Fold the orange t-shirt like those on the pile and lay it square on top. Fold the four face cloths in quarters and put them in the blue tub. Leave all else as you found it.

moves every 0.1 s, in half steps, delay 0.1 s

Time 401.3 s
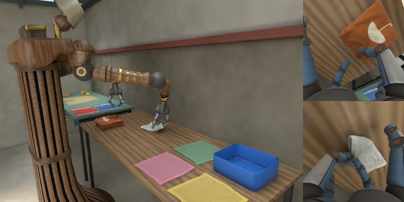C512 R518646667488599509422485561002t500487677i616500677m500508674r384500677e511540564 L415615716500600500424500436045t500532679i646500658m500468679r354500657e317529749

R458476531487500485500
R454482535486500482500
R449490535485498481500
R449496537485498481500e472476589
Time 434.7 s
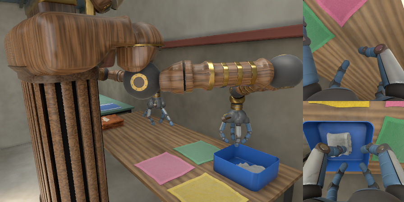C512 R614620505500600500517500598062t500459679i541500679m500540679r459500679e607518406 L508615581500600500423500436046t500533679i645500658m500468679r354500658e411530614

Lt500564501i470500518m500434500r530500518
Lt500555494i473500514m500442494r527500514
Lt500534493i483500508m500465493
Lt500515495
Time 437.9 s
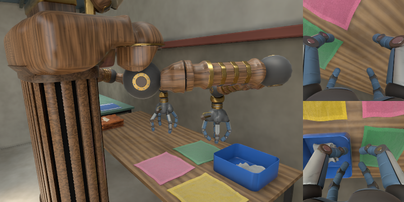C512 R591621517500600500523500597052t500465679i536500678m500536679r465500679e606519420 L522624579500600500406500466144t500583679i583500679m500420679r421500679e426534614

R473508509 L512516493501512498500t500493500i495500500m500505500e517508497
R473508509 L512514493500512500500t500496500i495500500m500505500r505500500e520510496
R472512507500502500500 L512516493500512500500t500499500i495500500m500505500r504500500
R477512506 L512514495500510500500t500498500i495500500
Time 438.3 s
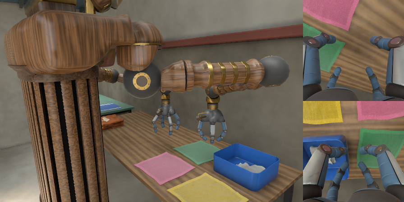C512 R586622520501600501524499597052t500465679i536500678m500536679r465500679e606519422 L525627578500600500403500475130t500575679i577500679m500425679r425500679e429535613

R488506503501500498500 Lt500500499i499500500m500501500
Lt500493499i490500499m500510499r511500499
Lt500497500i497500500m500501500r501500500
Lt500493500i490500500m500509500r509500500
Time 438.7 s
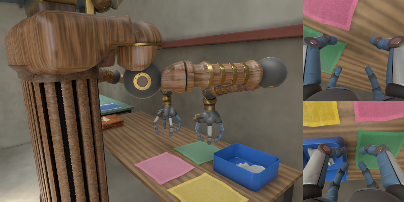C512 R583623521501600501524499597052t500465679i536500678m500536679r465500679e606520424 L526629578500600500402500480124t500573678i573500679m500429679r430500678e431536613

R494504499 L501504498501502498500t500500501i500500501m500499501r498500501
R483510503 L507510495501506498500t500499500m500499500
R472516507500502500500 L511516492500510500500i499500500m501500500r500500501
R472520507501502498500e498506519 L512518493500512500500t500495499i493500499m500507499r507500499
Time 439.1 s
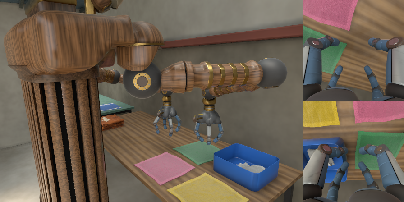C512 R582624521501600501524499597052t500465679i536500678m500536679r465500679e606521425 L527630577500600500402500482116t500569679i568500679m500433679r433500679e432537613

R475520506 L512516493500512500500t500499500i499500500m500501500r501500500
R474520507 L512516493500512500500t500495500i497500500m500503500r502500500
R473522505501502498500 L511518492500512500500t500494500i492500499m500507499r508500499
R476524504 L511518492501512498500t500499500i499500500m500501500r501500500
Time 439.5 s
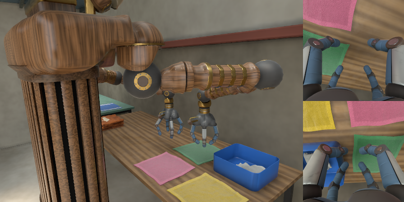C512 R576629523502600501525498597052t500465679i536500678m500536679r465500679e605523429 L530634576500600500400500491111t500566679i565500679m500436679r436500679e436539612

R478524505 L511516492501510498500t500496500i495500500m500505500r505500500
R479522506 L511516492500510500500t500499500i499500500m500500501r501500500
R482522505503502499500 L511516492500510500500t500493499i491500499m500508499r509500499
R483524503 L512516490503510499500t500497500i497500500m500503500r503500500
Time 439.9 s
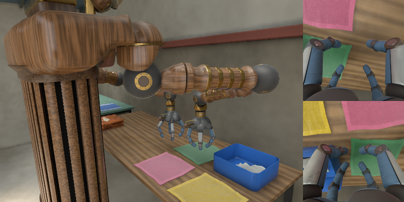C512 R571634524503600501526498597052t500465679i536500678m500536679r465500679e605527432 L533637575500600500400500499101t500561679i560500679m500441679r441500679e439541611

R483524503501502498500e496508518 L510518489503510499500t500496500i496500500m500505500r504500500
R488522503e495508520 L509518491501512498500t500497501i497500501m500504501r503500501
R491520505 L510518494501510498500t500496500i496500500r504500500
R492520503 L509518491502510496500t500496500i495500500m500505500r504500500
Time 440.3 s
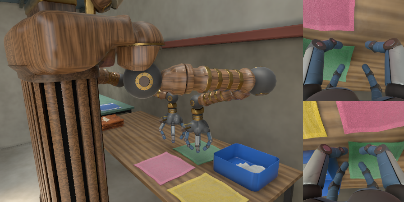C512 R568639525504600502527497596052t500465679i536500678m500536679r465500679e604530435 L535641573501600501400500508092t500557679i555500679m500446679r446500679e442542610

R492520503 L509518491502510496500t500495500i495500500m500505500r505500500
R492520503 L509516491501508498500i495500500m500505500r505500500e513504495
R495520502 L509516491501508498500t500496500i495500500m500505500r505500500e516504494
R495520502 L506518492501508498500t500495500i495500500m500505500r505500500e513504495
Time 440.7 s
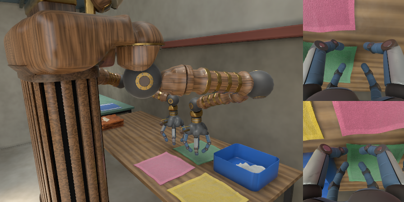C512 R567643526504600502528497596052t500465679i536500678m500536679r465500679e603533437 L538645571502600501401502515080t500551679i549500679m500451679r451500679e445544609

R495520502 L506518492501508498500i495500500m500505500r505500500e509510495
R495518502 L506516492501508498500t500496500i495500500m500505500r505500500e512510495
R497518501 L506514492501508498500t500496500i495500500m500505500r505500500
R498518499 L505514494501506498500t500496500i495500500m500505500r505500500
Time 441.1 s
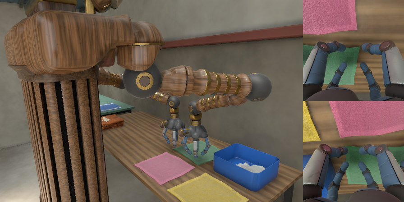C512 R566647527504600502527497596052t500465679i536500678m500536679r465500679e602536438 L539649570503600502402503521070t500546679i543500679m500457679r457500679e447545608

R498518499 L505512494501506498500t500496500i495500500m500505500r505500500
R497516501501500498500 L504512493t500496500i495500500m500505500r505500500
R498514499 L503512495502504501500t500496500m500503500
R496514498 L503510495502506501500t500496500
